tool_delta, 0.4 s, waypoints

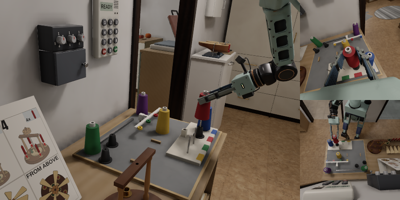R 238 306 883, -73 57 39, 47 0 88, 44. Base. Camera 499, 3 35 94, 100 -8 0

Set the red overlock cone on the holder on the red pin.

R484502511500500500491
